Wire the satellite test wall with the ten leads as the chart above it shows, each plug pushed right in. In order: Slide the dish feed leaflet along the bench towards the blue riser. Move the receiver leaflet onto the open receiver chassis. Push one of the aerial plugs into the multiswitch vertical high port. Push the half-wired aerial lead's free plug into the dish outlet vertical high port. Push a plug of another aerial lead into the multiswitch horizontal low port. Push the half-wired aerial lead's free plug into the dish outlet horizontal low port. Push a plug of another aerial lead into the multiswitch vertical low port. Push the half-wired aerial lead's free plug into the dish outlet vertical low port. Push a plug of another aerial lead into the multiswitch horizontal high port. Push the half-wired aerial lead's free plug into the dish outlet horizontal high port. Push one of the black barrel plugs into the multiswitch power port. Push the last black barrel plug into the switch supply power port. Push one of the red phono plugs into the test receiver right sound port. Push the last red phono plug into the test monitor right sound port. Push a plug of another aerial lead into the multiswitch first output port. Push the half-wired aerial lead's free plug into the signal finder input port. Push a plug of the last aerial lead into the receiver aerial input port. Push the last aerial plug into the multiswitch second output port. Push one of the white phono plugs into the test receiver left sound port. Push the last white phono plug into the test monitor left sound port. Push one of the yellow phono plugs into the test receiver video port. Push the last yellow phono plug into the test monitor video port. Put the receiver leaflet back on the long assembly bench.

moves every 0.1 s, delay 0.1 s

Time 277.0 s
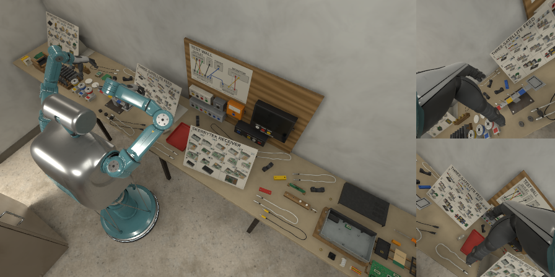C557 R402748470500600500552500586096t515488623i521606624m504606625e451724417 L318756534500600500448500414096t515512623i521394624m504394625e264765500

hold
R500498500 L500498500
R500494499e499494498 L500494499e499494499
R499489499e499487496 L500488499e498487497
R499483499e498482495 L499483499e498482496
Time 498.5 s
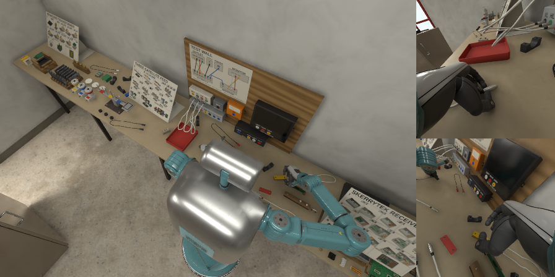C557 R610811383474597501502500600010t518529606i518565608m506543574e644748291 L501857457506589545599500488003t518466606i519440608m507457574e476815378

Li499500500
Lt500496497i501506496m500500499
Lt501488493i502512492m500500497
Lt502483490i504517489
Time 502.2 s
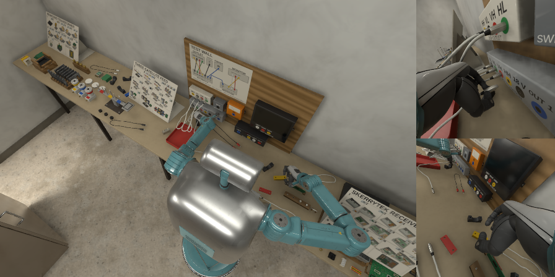C557 R610811383474597501502500600010t518529606i518565608m506543574e644748291 L490844514508588547582521446000t518465606i519445608m507454562e469801414

L505502509499497500500
L506502511499497500500
L506501510499498500500
L504500505
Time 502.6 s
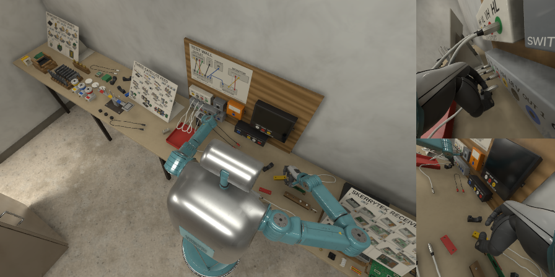C557 R610811383474597501502500600010t518529606i518565608m506543574e644748291 L491845517507588546583521448000t518465606i519445608m507454562e474798418

hold
hold
hold
hold
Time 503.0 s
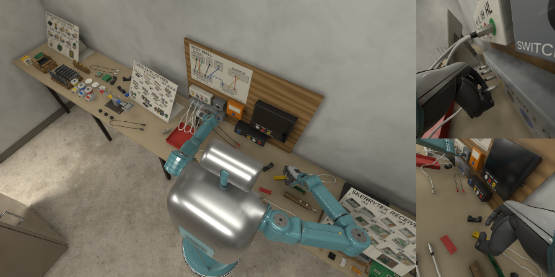C557 R610811383474597501502500600010t518529606i518565608m506543574e644748291 L492845518507589546584520449000t518465606i519445608m507454562e476797419

hold
L500500502
L501500503
L503500503
L503500503
L503499504
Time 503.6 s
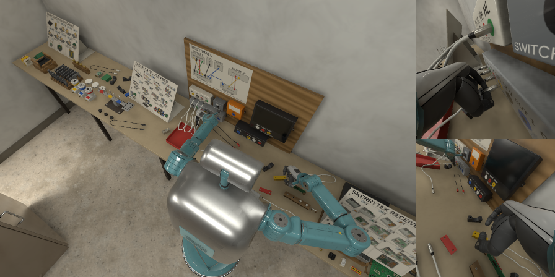C557 R610811383474597501502500600010t518529606i518565608m506543574e644748291 L493845519507589546584520449000t518465606i519445608m507454562e477796420

L503499505
L503499504500500501500
L504498503t501488494i502511493
L504498503t502486493i503513492
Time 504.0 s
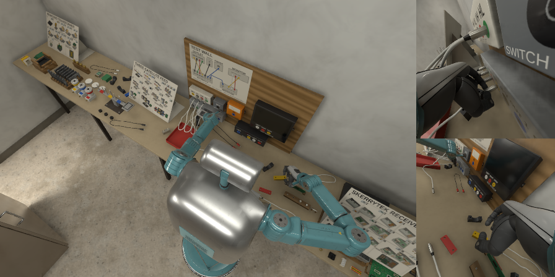C557 R610811383474597501502500600010t518529606i518565608m506543574e644748291 L493845520506589546584521449000t517465606i519445608m507454562e479794421

L503498502501500500500t503484491i503515490
L503499502t504483490i504517489
Lt504481488i504518487
Lt504480488i505519487
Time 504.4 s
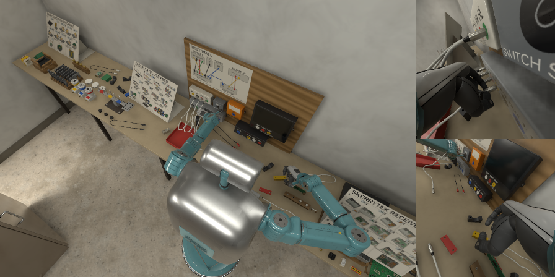C557 R610811383474597501502500600010t518529606i518565608m506543574e644748291 L494844521505589546584521449000t517465606i519445608m507454562e479794422

hold
L504498503500501500500
L505498503
L506498504
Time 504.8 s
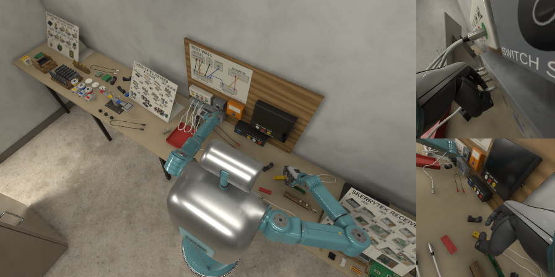C557 R610811383474597501502500600010t518529606i518565608m506543574e644748291 L494844521505589546583522449000t516464606i518444609m507454562e479794422

L507498505500501499500
L508497506
L508497506
L508496506
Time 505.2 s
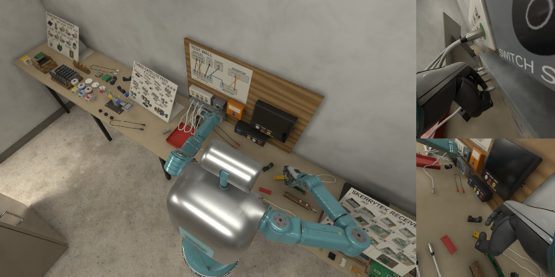C557 R610811383474597501502500600010t518529606i518565608m506543574e644748291 L494844521505589545583521449000t515464606i518444609m507454562e480793423

L508496505
L506498503
L505499503
hold
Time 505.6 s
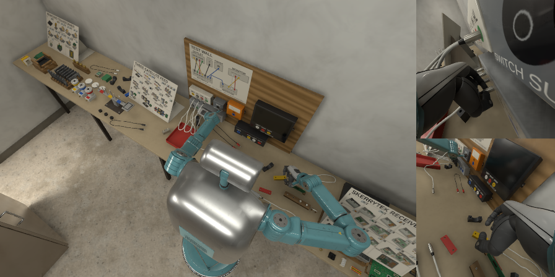C557 R610811383474597501502500600010t518529606i518565608m506543574e644748291 L495844522506589546583521449000t516464606i518444609m507454562e481792423

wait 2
L505498504
L506498505
L506498506501501500500
hold
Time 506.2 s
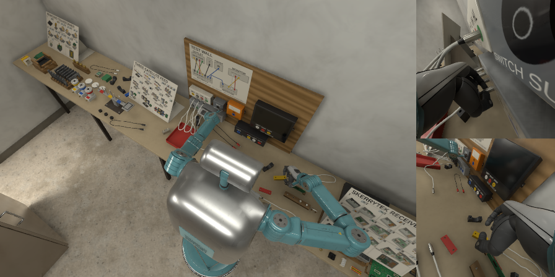C557 R610811383474597501502500600010t518529606i518565608m506543574e644748291 L495844522505589546583521449000t515464606i518444609m507454562e482792424

L505498505
L503498503
L502498501t504485492i504515490
L500498499t501495497i501506497
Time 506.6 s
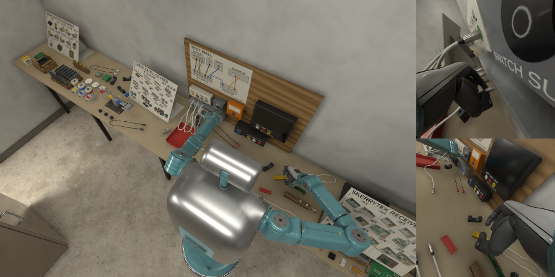C557 R610811383474597501502500600010t518529606i518565608m506543574e644748291 L495844522506589546583521449000t515464606i518444609m507454562e481792423

L499498498t500501500i500499500
Lt500501500
L499498498t500502500i500498500
L498495495t500503501i500498499
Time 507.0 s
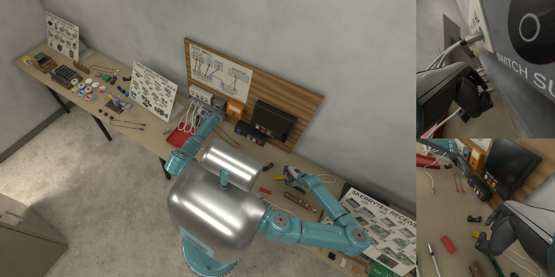C557 R610811383474597501502500600010t518529606i518565608m506543574e644748291 L495844522506588546583521448002t515465606i518443609m507454562e480793422

L498491490500501500500t500506500i499493499m500501502
L500486482500502500500t501506500i499492499m500502506e480514487
L502482472500504500500t501503499i499494499m500502507
L507481462500507500500t502500500m500501507
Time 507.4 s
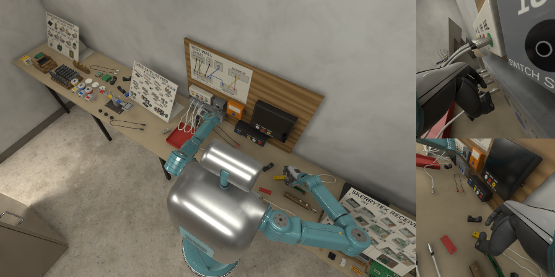C557 R610811383474597501502500600010t518529606i518565608m506543574e644748291 L495838516507588546582521447011t516471606i518436608m507456566e472800416

L512480455499510500500m500500506
L514482453499514500500t501500500
L515487453499518499500i500501500
L515495455498524498500e461507474
